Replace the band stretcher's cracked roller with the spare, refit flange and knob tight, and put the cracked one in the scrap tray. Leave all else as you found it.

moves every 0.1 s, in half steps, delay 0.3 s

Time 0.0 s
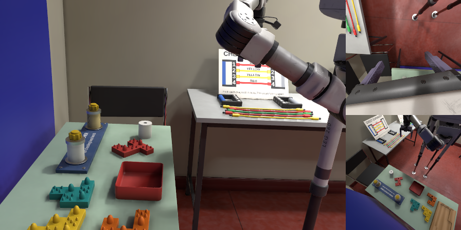C519 R573547544500600500532500405110e544514463

hold
B503498499
B510492498
B519484496
B528477495
B536471493
B542466492
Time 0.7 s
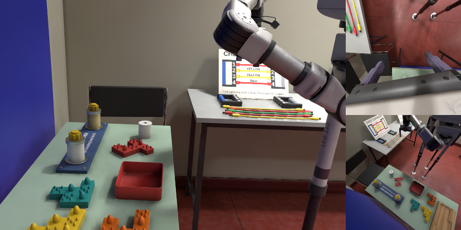C519 R571547546500600500532500405110e542514464

B546462491
B547461490
B546461490
B544464491
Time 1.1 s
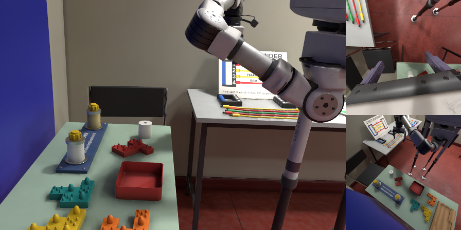C519 R552547556500600500530500405110e524514474

B540468492
B533473493
B525479495
B516486497
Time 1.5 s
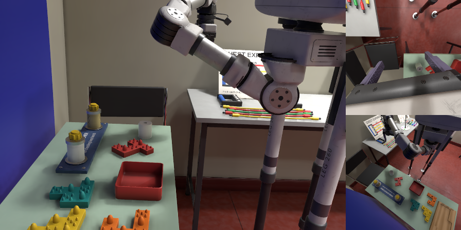C519 R531547569500600500527500404110e500514488

B507494499
hold
hold
hold
